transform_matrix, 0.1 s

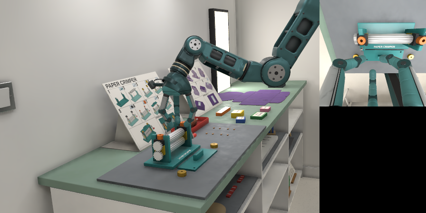R 565 23 1013, 2 -1 -100, -84 -55 -1, 39, tips 0 -28 153, 24 14 153, -24 14 152. Base. Camera 560 1089 1277, 6 -98 -19, -100 -4 -7
matrix: 0.550 -0.835 0.016 0.565 -0.835 -0.550 -0.009 0.023 0.016 -0.008 -1.000 1.013; gripper: 0.039; thumb: 0.000 -0.028 0.153; index: 0.024 0.014 0.153; middle: -0.024 0.014 0.152
base: 0.000 0.000 0.000

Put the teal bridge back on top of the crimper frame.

matrix: 0.550 -0.835 0.009 0.534 -0.835 -0.550 -0.004 0.009 0.008 -0.005 -1.000 0.991; index: 0.025 0.014 0.153
